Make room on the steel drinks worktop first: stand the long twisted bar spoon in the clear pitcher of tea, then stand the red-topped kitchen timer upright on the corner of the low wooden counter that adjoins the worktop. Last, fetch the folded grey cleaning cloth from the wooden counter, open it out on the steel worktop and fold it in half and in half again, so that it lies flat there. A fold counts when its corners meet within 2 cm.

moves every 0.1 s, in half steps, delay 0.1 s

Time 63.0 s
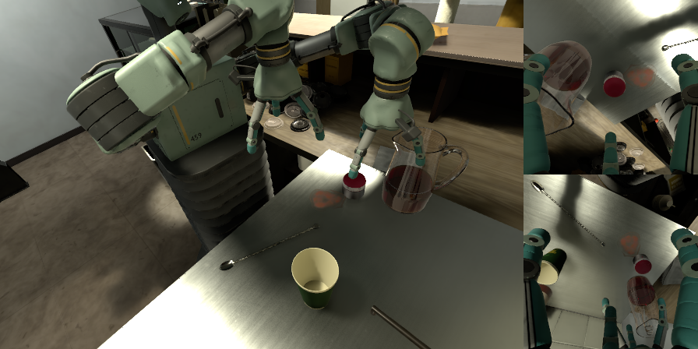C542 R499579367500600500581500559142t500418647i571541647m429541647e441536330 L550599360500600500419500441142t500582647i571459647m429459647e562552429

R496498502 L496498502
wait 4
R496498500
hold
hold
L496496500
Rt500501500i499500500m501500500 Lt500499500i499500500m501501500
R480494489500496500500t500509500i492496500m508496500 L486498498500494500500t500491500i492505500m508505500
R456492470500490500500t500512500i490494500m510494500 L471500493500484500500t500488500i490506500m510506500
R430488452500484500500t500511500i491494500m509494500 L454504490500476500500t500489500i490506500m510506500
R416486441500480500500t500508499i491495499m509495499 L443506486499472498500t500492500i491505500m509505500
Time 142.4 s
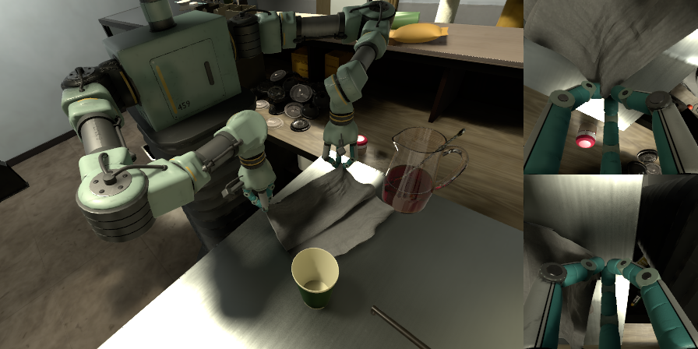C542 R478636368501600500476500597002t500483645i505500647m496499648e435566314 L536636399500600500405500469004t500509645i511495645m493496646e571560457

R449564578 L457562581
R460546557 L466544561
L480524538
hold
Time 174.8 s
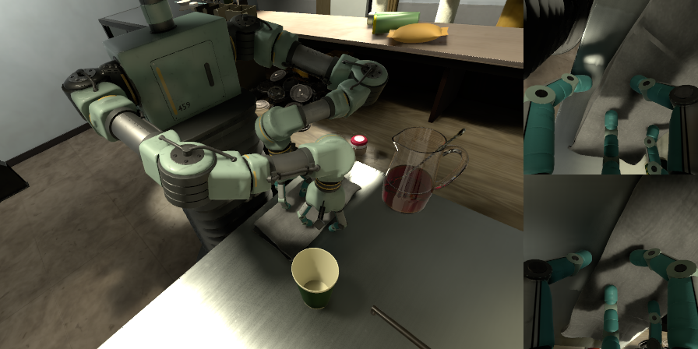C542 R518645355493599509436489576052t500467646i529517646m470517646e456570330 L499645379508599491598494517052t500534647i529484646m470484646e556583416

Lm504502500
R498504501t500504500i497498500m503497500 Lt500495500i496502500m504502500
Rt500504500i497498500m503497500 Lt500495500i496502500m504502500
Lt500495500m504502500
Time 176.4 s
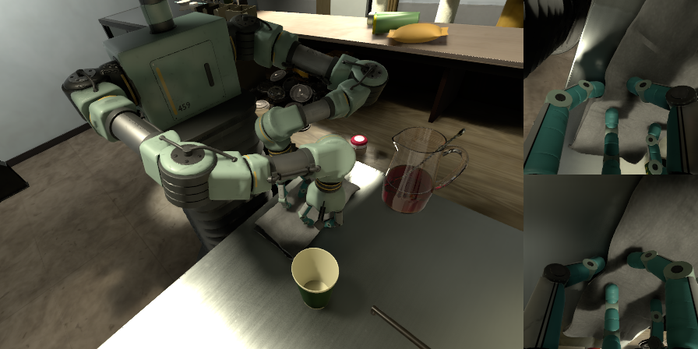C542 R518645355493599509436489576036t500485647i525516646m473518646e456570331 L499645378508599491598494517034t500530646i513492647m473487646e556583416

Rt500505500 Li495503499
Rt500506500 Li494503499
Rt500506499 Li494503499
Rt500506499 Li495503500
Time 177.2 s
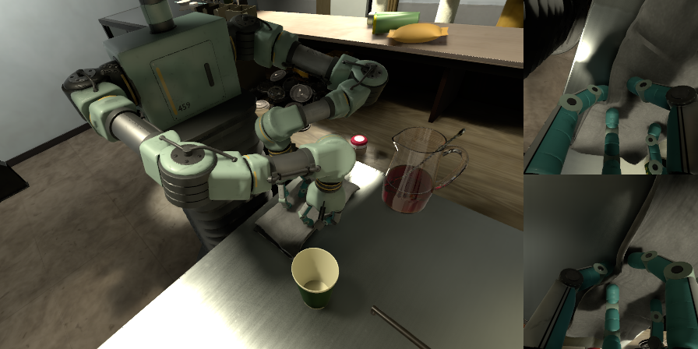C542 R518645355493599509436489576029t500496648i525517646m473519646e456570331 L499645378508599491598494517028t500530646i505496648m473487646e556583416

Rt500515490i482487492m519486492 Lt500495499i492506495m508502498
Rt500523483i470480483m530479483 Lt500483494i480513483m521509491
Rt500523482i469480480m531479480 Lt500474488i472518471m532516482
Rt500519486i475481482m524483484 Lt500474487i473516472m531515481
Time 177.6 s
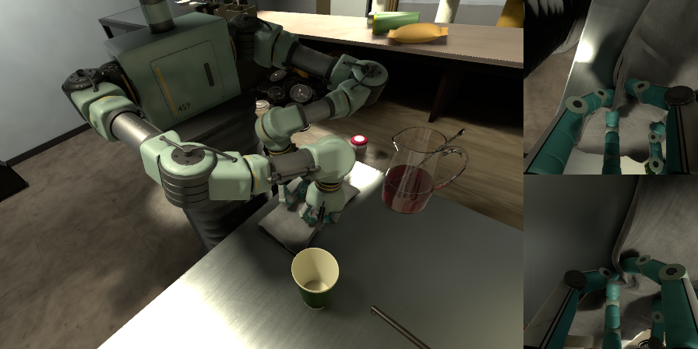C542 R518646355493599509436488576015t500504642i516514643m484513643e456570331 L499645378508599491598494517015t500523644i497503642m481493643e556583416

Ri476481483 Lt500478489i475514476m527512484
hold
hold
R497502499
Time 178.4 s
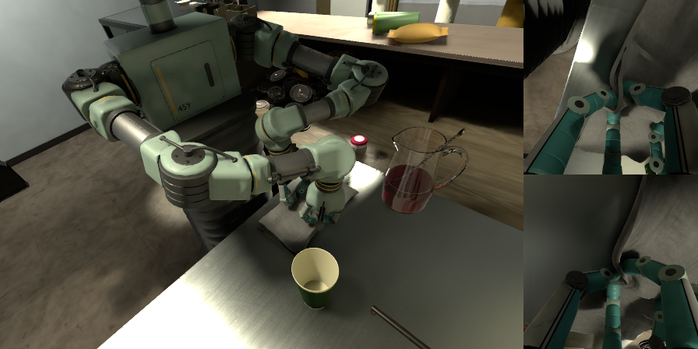C542 R518645355493599509436488576016t500505642i516515644m484513643e456570331 L499645378508599491598494517014t500522644i497503642m482494643e556583416

R498504501m523482484
hold
hold
Lm527511483
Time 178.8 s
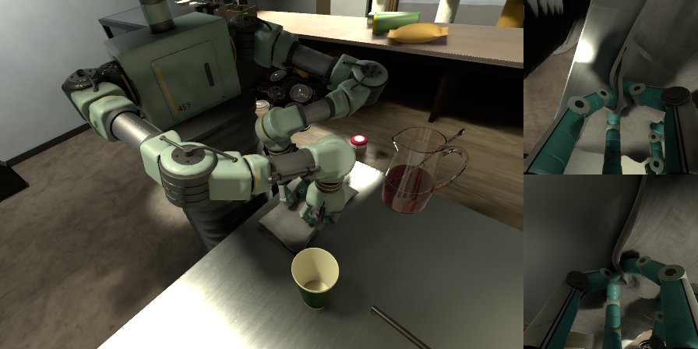C542 R518646355493599509436489576016t500505642i516515644m484513643e456570331 L499645378508599491598494517014t500522644i497503642m482494643e556583416

hold
L497506503
hold
R497506499
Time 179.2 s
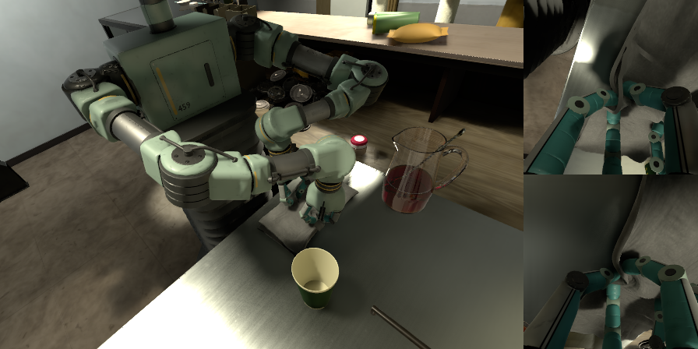C542 R518646355493599509436488576016t500505642i516515644m484513643e456570331 L499645378508599491598494517014t500522644i497503642m482494643e556583416

hold
hold
hold
hold
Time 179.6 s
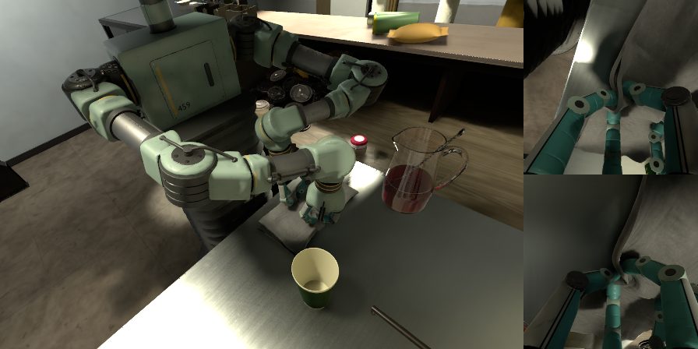C542 R518646355493599509436488576016t500505642i516515644m484513643e456570331 L499645378508599491598494517014t500522644i497503642m482494643e556583416

hold
hold
R498496501 L497496503
R498486501 L497486503
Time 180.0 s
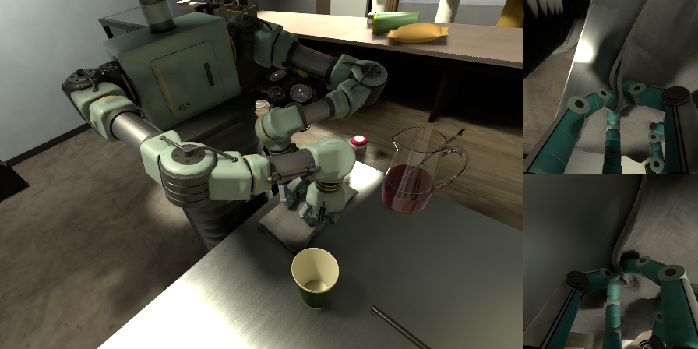C542 R518646355493599509436488576016t500505642i516515644m484513643e456570331 L499645378508599491598494517014t500522644i497503642m482494643e556583416

R498472501 L496472502
R497460499t500520485m524482483 L495460502t500478489
R496446500 L495448502i474514475
R496442500 L495444502
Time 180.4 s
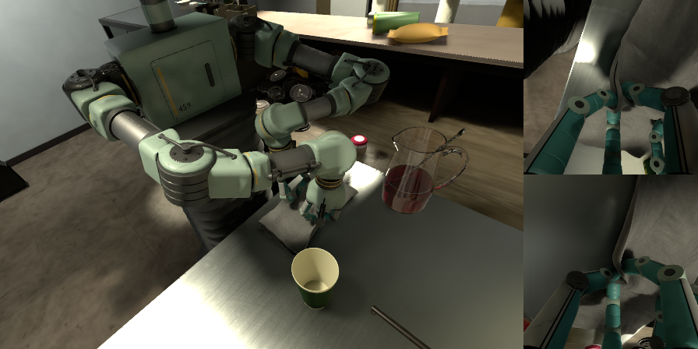C542 R518641355493599509436489576015t500505643i515515644m484513643e456567330 L499641378507599491598494517013t500521644i496503642m483495643e556580415

R496454502i475480481 L495456502t500478489
L496472502
R496488502 Li473514474
Lm527511482
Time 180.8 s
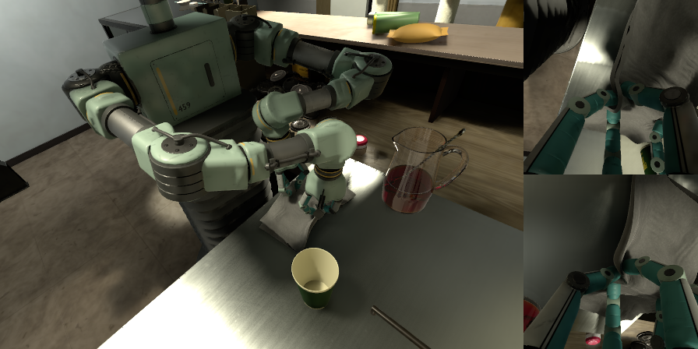C542 R518636355493599509436489576015t500505643i515515644m484513643e456563329 L499635379507599492598494517013t500521644i496503643m483494643e557577414

Lt500478488
hold
R496480500 L496482502
R491452500500504500500 L493454503500504500500
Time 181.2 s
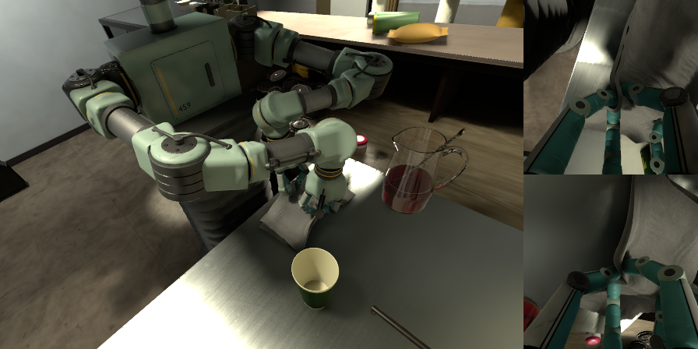C542 R518635355493599509436489576015t500505643i515515644m484513643e456563329 L499635379507599492598494517013t500521644i496503643m483494643e557576414

R487424499500506500500 L491426504498506501500
R482406499500508500500 L489410505500508500500
R477402502500510500500 L488404508500510500500
R470402502500516500500 L490404511500514500500
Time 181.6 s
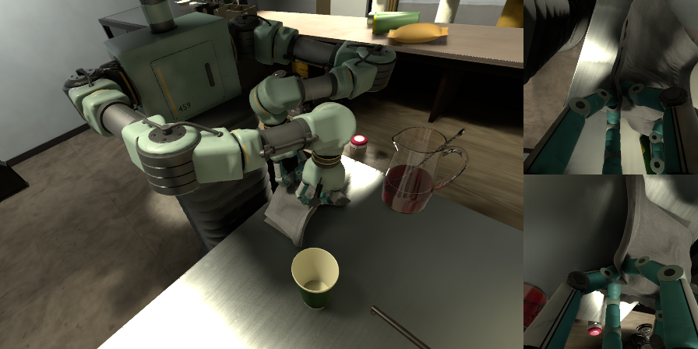C542 R516623355493599509439489579015t500505643i515515644m485513643e454554326 L498623379507599491599494513013t500521644i496503643m483494643e557568411

R462408504503526501500 L490408518501524502500
R452416506503542501500 L494416525502540504500
R441428509503556503500 L494428531503552503500
R430440516502564505500 L494440536503562503500m528511482
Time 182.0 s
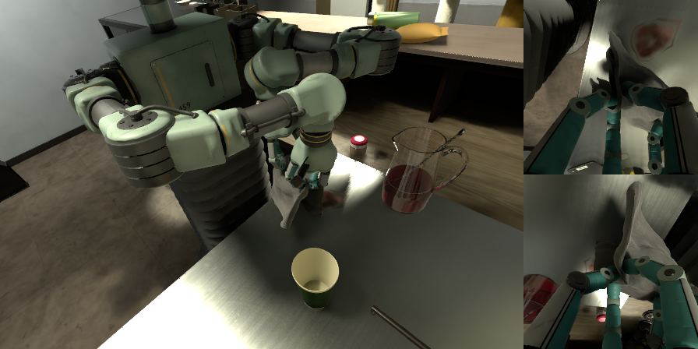C542 R510609356495599511455488589015t500505643i515514644m485514643e448547322 L497610382504599490600496496014t500521644i496503643m482495643e559559412

R423454519503568507500i474480481e448506462 L492454536504564505500
R421466525505568511500e455516468 L490466535504566509500t500478488i474515474
R420478527507568515500 L489476534506564513500
R418486532507566516500m524481482 L488484532507564516500
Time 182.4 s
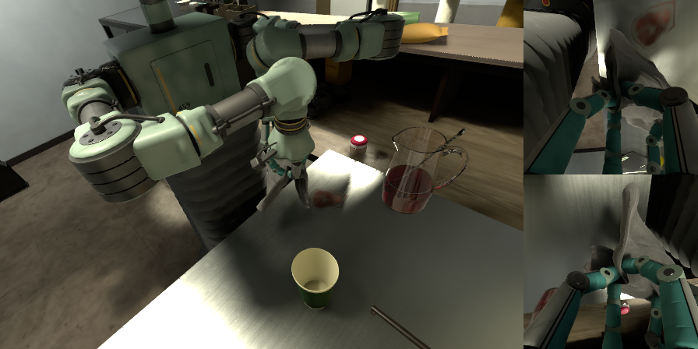C542 R498603359495599515491485598015t500505643i516513644m485514644e440548316 L496603388497600492592500461014t500520644i495503643m482495643e562554417

R418492537508566518500 L486490533507564516500m529511482
R416496542508566518500 L483494532509564516500t500478488
R416500547510564522500 L479498531508564518500
R415502549509560525500 L477502532508560523500
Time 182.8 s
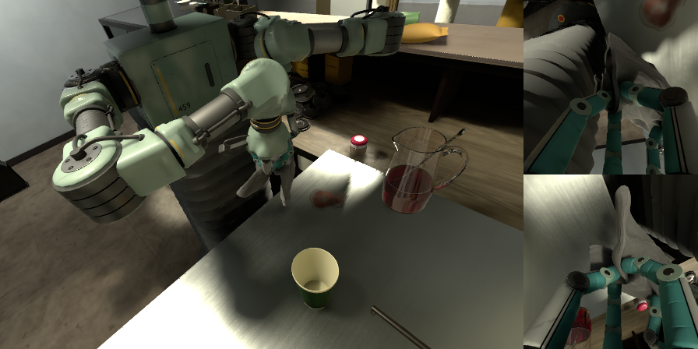C542 R485603365492597522527481594015t500505643i516513644m485514644e434554312 L494602393487599500573510432014t500520644i495503643m481495644e564555422

R417506555509556529500 L474504534509558529500t500478488
R419506558509554531500 L474506534509558531500
R422508561510554533500 L472508535510558533500
R422508561510554533500 L469510534508558533500i475515473
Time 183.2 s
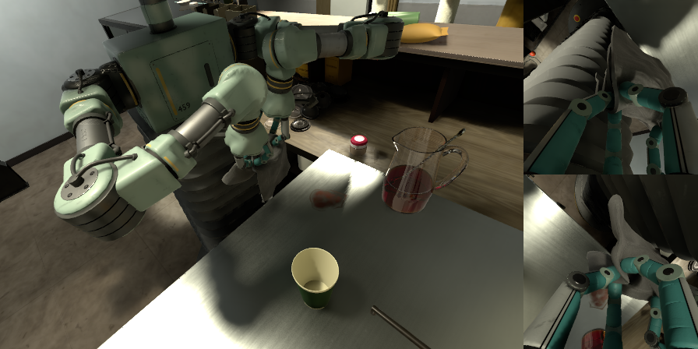C542 R473604374485594530557483581015t500505643i516512644m486515644e431562311 L490604398473596511546523414014t500520644i494502643m481495644e565560425

R433508550508544527500 L473508528509546529500
R453504532506528517500 L480504518505530520500
hold
hold
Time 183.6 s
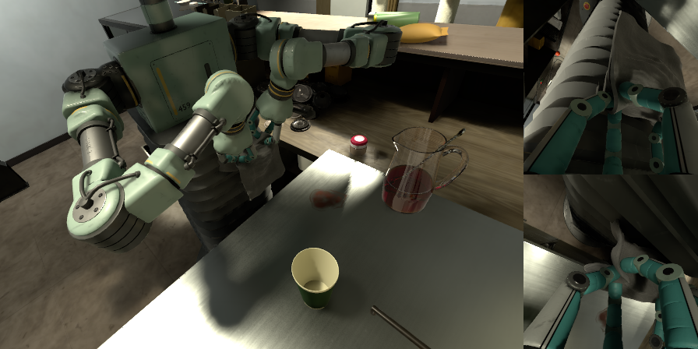C542 R464605381481591537573488568015t500505643i516512644m486515643e429570311 L486605402464591521524530408014t500520644i494502643m481495643e565564426

hold
hold
hold
hold
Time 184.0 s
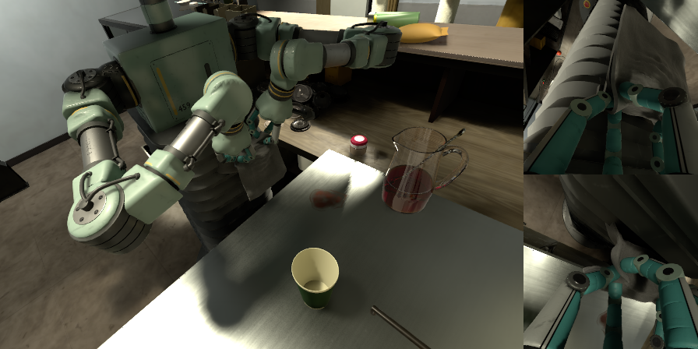C542 R464605381480591537573488567015t500505643i516512644m486515643e429570311 L486605402463591521523530408014t500520644i494502643m481495643e565564426

hold
hold
hold
hold
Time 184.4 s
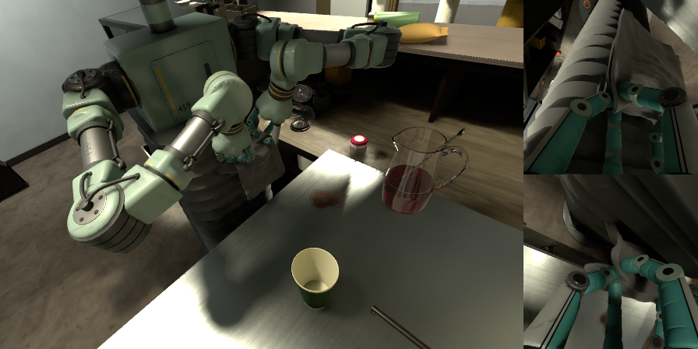C542 R464605381480591537573488567015t500505643i516512644m486515643e429570311 L486605402463591521523530408014t500520644i494502643m481495643e565564426

hold
hold
hold
hold
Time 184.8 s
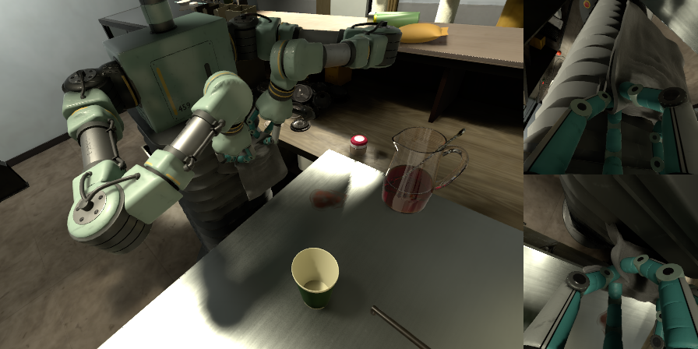C542 R464605381480591537573488567015t500505643i516512644m486515643e429570311 L486605402464591521523530408014t500520644i494502643m481495643e565564426

hold
hold
hold
hold
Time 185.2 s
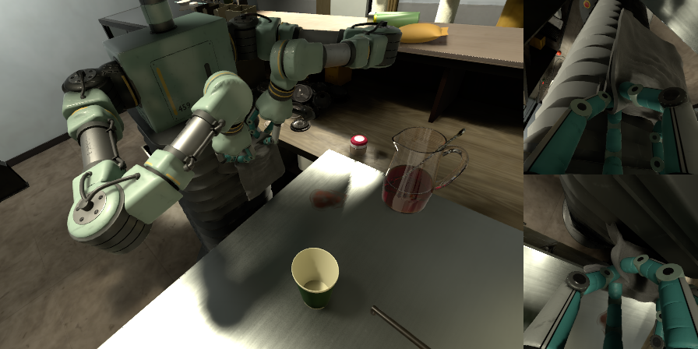C542 R464605381480591537573488567015t500505643i516512644m486515643e429570311 L486605402464591521523530408014t500520644i494502643m481495643e565564426

hold
hold
hold
hold
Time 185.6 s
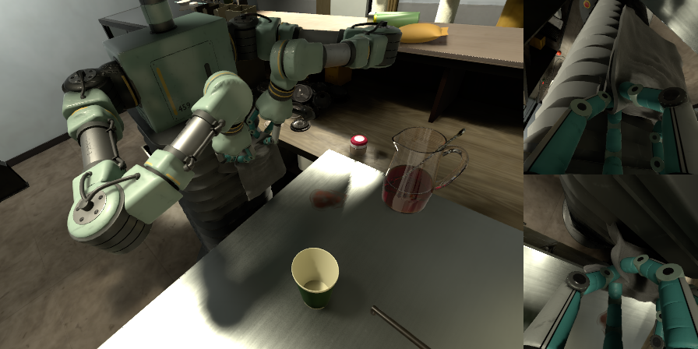C542 R464605381480591537573488567014t500505643i516512644m486515643e429570311 L486605402464591521523530408014t500520644i494502643m481495643e565564426

hold
hold
hold
hold
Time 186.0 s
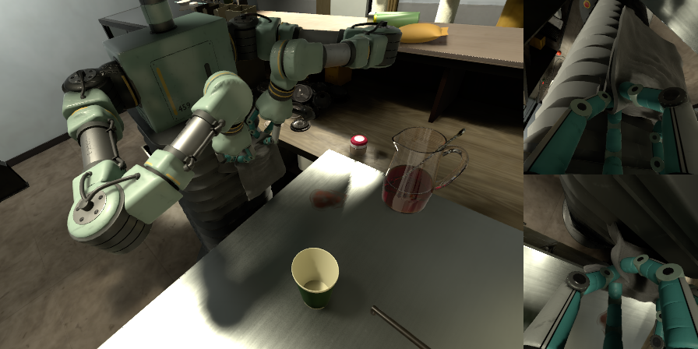C542 R464605381480591537573488567014t500505643i516512644m486515643e429570311 L486605402464591521523530408014t500520644i494502643m481495643e565564426

hold
hold
hold
R497522503 L497522503
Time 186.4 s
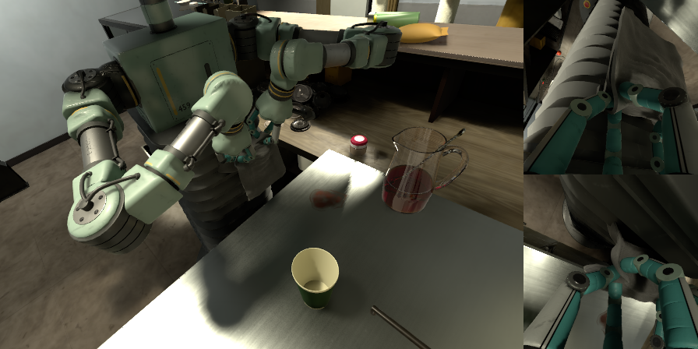C542 R464605381480591537573488567014t500505643i516512644m486515643e429570311 L486605402464591521523530408014t500520644i494502643m481495643e565564426

R495546504 L495546504
R495568504 L495568504
R498574501 L498574501
R507574490497500499500 L507574490499500498500
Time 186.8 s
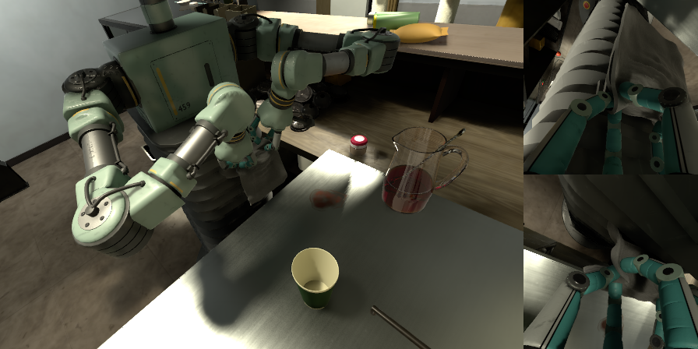C542 R464614381480591537573488567014t500505643i516512644m486515643e427575312 L486613402463591521523531408014t500520644i494502643m481495643e565570428

R517570479497500497500 L518570481498500495500
R529558467493500494500 L531558466494500492500
R539548456491500491500 L542548457491502491500
R547538448489500490500 L548538450489502490500
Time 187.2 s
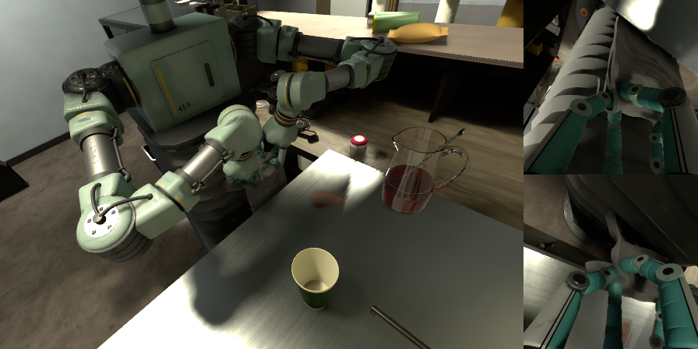C542 R468624377482592535573488568014t500505643i516512644m486515643e426579312 L490624398466592519524528407014t500520644i494502643m481495643e565573430

R552532444489502490500 L552532446489500490500
R553528443488502488500 L553528443488500488500
R555528442488500488500 L555526442488500488500
R556526440485500487500 L557526441485500487500
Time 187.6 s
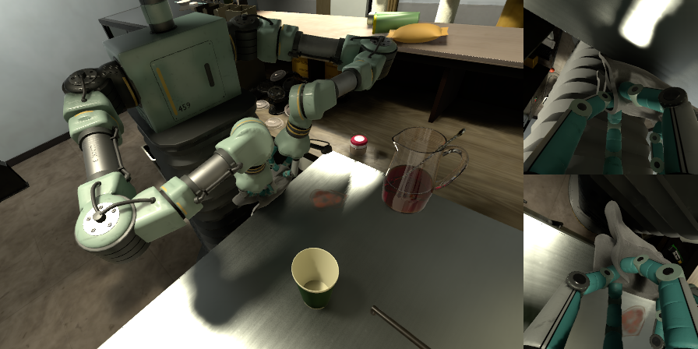C542 R477629368488595529572488568014t500505643i516512644m486515644e426577312 L499629389471595514525521406014t500520644i494502643m481495643e565572430

R556526440485500485500 L557526441485500485500t500478488
R556526440485500485500 L559526441485500485500
R556526440485500485500 L558526439485500485500
R556526440485500485500 L556526440485500485500
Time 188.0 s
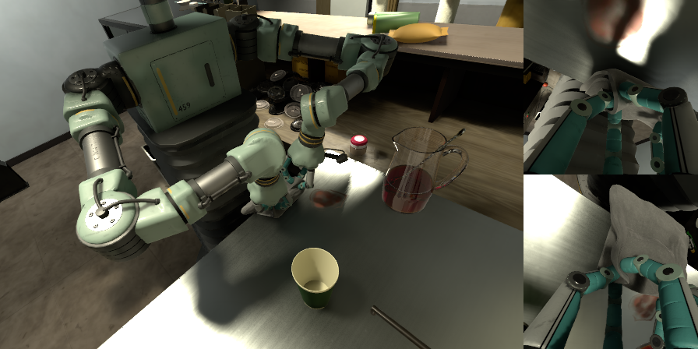C542 R487634358495597522571488569014t500505643i516512644m486515644e428576312 L508634379478597506526512404014t500520644i494502643m481495643e565571430

R554524440485500485500 L555526442485500485500
R553524443485500485500 L553524443485500485500
R553524443485500485500 L553524443485500485500
R552524444485500485500 L553524443486500484500
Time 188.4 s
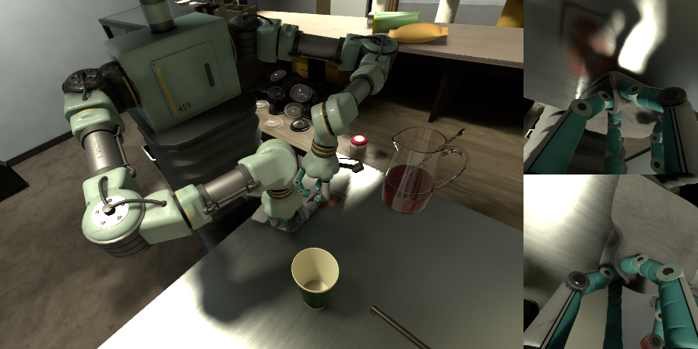C542 R496638349502599514570488570014t500505643i516512644m486515644e430576313 L518638369486599498527502404014t500520644i494502643m482495643e565571428

R549524447485502487500 L551522447487500486500
R535516460 L536516462
Ri473482481 L521508479493500494500
R505502491497500497500
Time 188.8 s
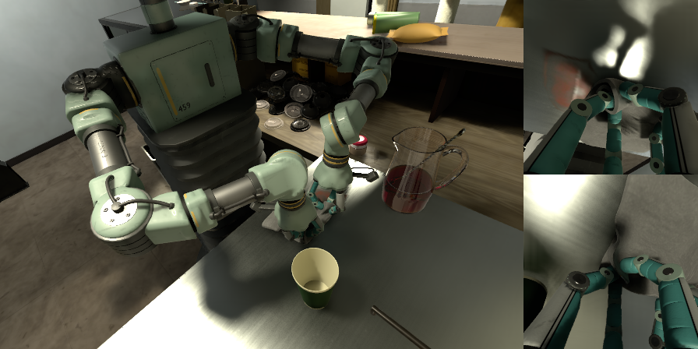C542 R503642341507599508570489571014t500505643i516512644m486515644e432577314 L525641362491599493527496404014t500520644i494502643m482496643e564572427

R499500498
Rt500521484 L498498501
hold
R489498509 L489496509503500501500
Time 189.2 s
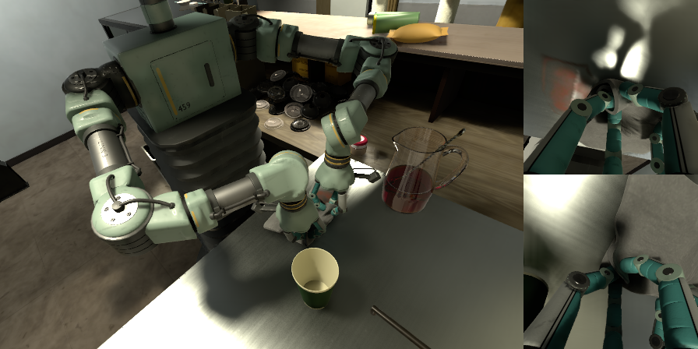C542 R503642341508599508570489571014t500505643i516512644m486515644e432577314 L525641362492599492527495404014t500520644i494502643m482495643e564572427

R470494527499500498500 L472492526510500507500
R453490541 L454488540514500511500e501492497
R439486554497500497500 L442484552518500516500e499498498
R436482557497500497500 L440482556518500516500e500500500
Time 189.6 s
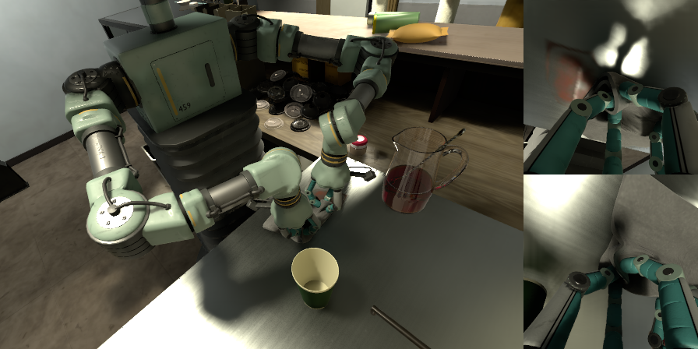C542 R498641346509599507570489571014t500505644i516512644m486515644e429577313 L520640367487599498527502404014t500520644i494502643m482495644e564572427

R436478557497500497500 L438478557519500518500e502502504
R438476557 L440476556519500518500m530512481
R439474554 L441472553520500520500
R440468551499500498500 L442468550520500520500
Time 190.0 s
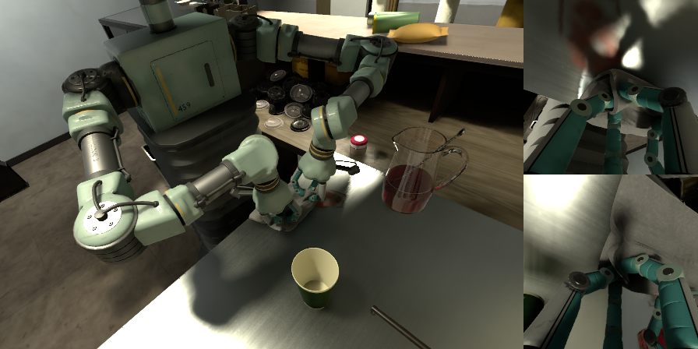C542 R488638355510599506569489571014t500505644i516512644m486515644e425577311 L510637376477597508526514404014t500519644i494502643m481495644e564572428

R442466550 L443466550520500520500
R441462549 L443464548520500520500
R441460549 L443460548522500521500
R443458548501500502500 L444460547522500521500
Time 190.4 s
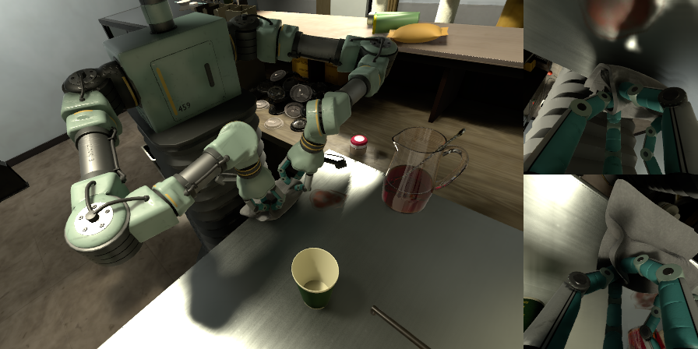C542 R480632362511599505569488571014t500505644i516512644m486515644e423576310 L501632383467593518524526407014t500519644i494502643m482495644e564573428

R444458545 L445458544522500521500
R450460540 L452460539522500521500
R457464530 L458466530523500522500
R475480513497500499500 L478480514
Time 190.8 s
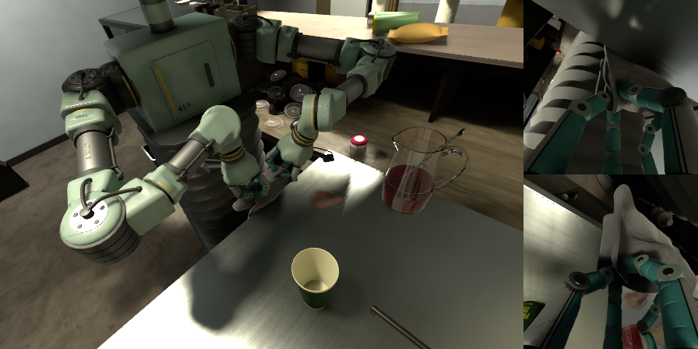C542 R472626369511599506569488571014t500505644i516512644m486515644e424573310 L493626390457586529521540411013t500519644i494501643m482494644e564574427

R499504494493500494500 L503504492508500507500
R523522474489502490500 L525522473497502499500
R539532460485502487500 L540532462492500493500
R548534455485500485500 L548532455488500488500
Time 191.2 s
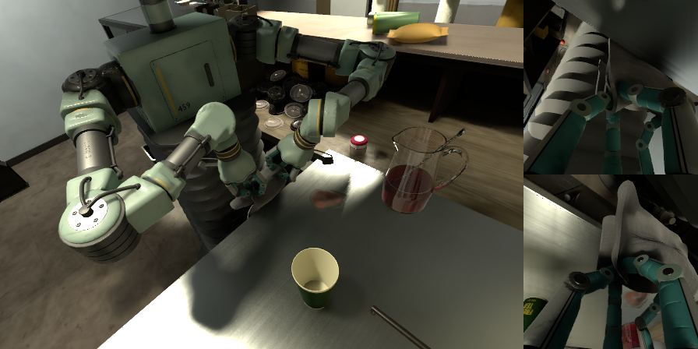C542 R474628366515599501569489571014t500505644i516512644m486515644e424573310 L495628387455584530519542412013t500519644i494501643m482494644e563575426

R550532451484500483500 L551530453487500486500
R550530451484500483500 L553528452485500485500
R550528451484500483500m524479481 L554528449485500485500
R552526450484500483500 L554526449484500483500
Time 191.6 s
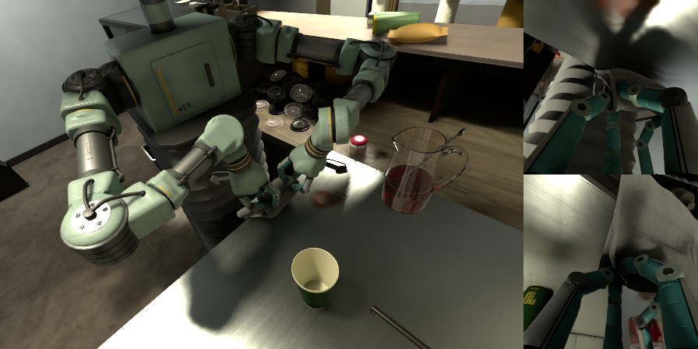C542 R482633358523597493568489572014t500505644i516512644m486515644e423575310 L504633379461589524522534409013t500519644i494501643m482494644e563573425

R550526451485500487500 L555526451483500481500
R550524451486500489500 L551524453480500480500
R549524452489500490500e502510504 L549524454480500480500
R549524454489500490500e502512504 L549524454479500479500
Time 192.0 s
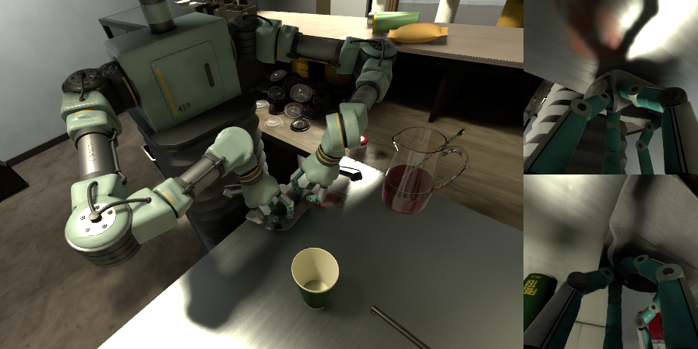C542 R491638350529595486567490573014t500505644i516512644m486515644e423577311 L513637371470594515525523406014t500519644i494502643m482494644e563572424

R549526454491500489500e502514505 L549524454479500479500
R539522460491500491500 L542520461483500481500
R523514474 L526512475488500488500
R509506487
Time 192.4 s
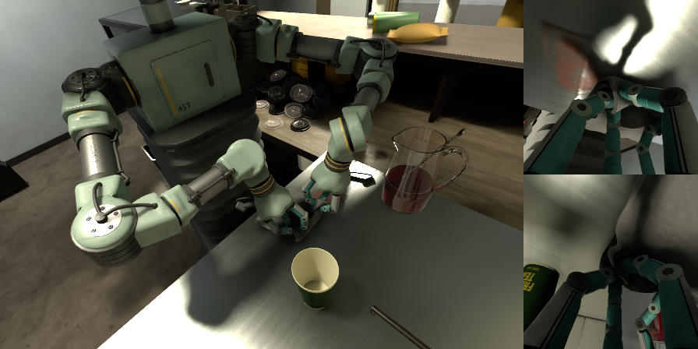C542 R498641344533593482567490574014t500505644i516512644m486515644e424579311 L520641364479598506527512404014t500519644i494502643m482494644e563572423

hold
hold
hold
R480492518 L480492520508504507500
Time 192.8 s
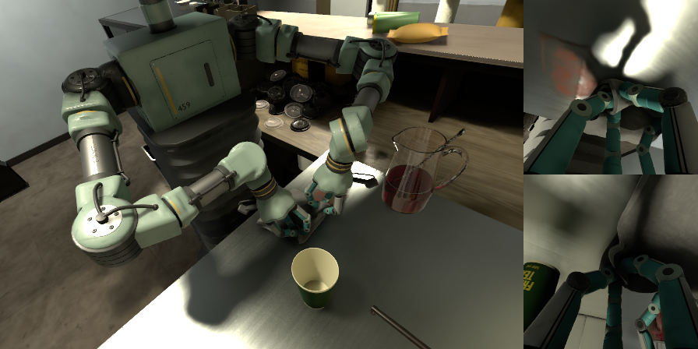C542 R499641343534592482567490574014t500505644i516512644m486515644e424579311 L521641364480598505527510404014t500519644i494502643m482494644e563572424

R462486537502502504500 L464486536518508516500
R445478553504502505500 L447478552525510522500
R439476558505500506500 L442476557529510524500
R439472558505500506500 L440472558529510524500
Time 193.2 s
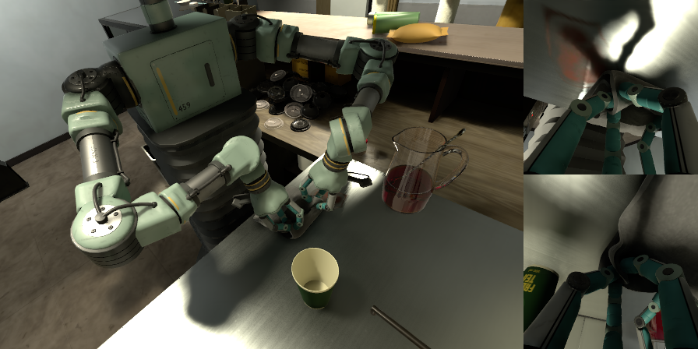C542 R492639349532593483567490573014t500505644i516512644m486515644e423578311 L514639370471594516521523405014t500519644i494502643m482494644e563572423

R440468556505500506500 L440470556529510524500
R441466555507500506500 L443466554529512524500m529513480
R445464553507500506500 L444464551528512523500
R446462551507500506500e511478500 L448462550530512522500
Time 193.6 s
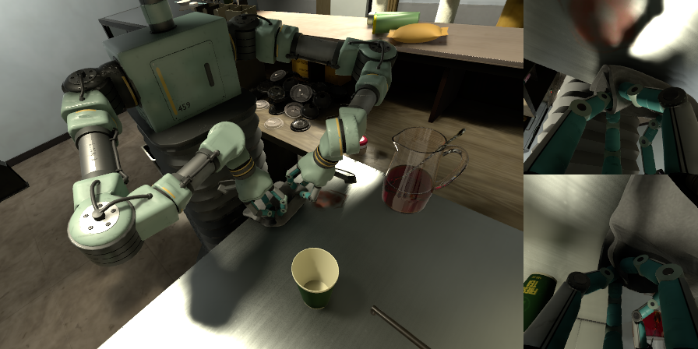C542 R483635358529595487567490573014t500505644i516512644m486515644e424576311 L505634379460586532511539409014t500519644i493501643m482494644e562572421

R448460550505500506500 L449462547530512522500
R452460544505500506500 L453462543529510520500
R456462539505500506500 L458464539525508517500
R462462532505500506500 L466466531523506516500
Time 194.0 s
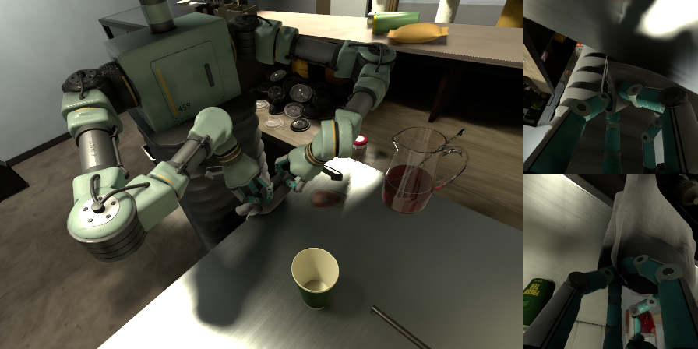C542 R476629365526596489568489573014t500505644i516512644m486515644e427572311 L498628386454576546501553415013t500519644i493501643m483493644e560573419

R469466525504500505500i473481480 L473470523523504516500
R484484509499500498500 L488486508
R503502492492500493500 L506506493
R517520479488500488500 L520520480502500499500
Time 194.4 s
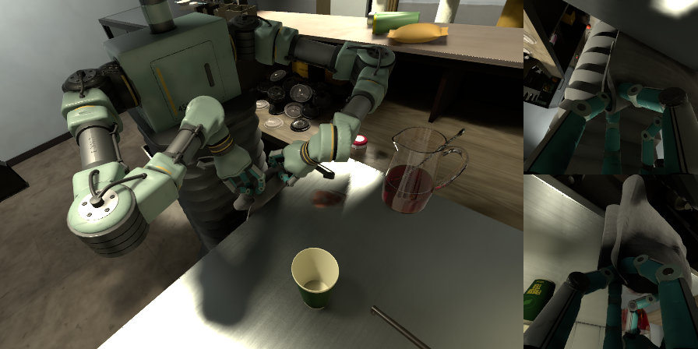C542 R473626368526596490567489573014t500505644i516512644m486515644e428571311 L495625389450567554496561421013t500518644i493501643m483493644e559574417

R524526471485500487500 L529526472497500497500
R529528467486502489500e495498498 L534526467494500496500
R534526463489502490500e493484494 L536526464493500494500
R538526459490500492500e492480493 L539526460490500492500
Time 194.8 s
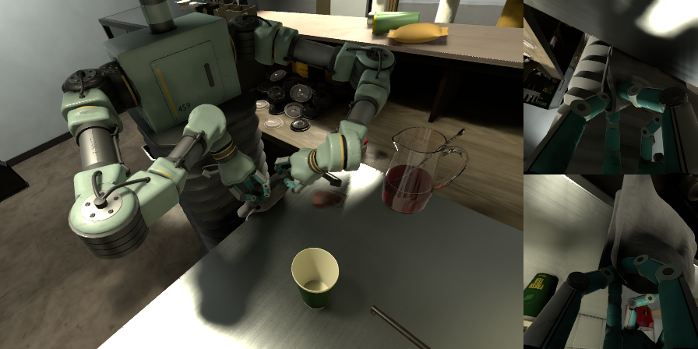C542 R478630363532593483567490573014t500505644i516512644m486515644e428571311 L500629384450569553497559419013t500519644i493501643m483493644e558574415

R540526458492500493500e490484493 L543526459486500489500
R543528454e486498493 L547526457480500485500
R546526451 L547526457477500482500
R548526450 L547524457471500480500
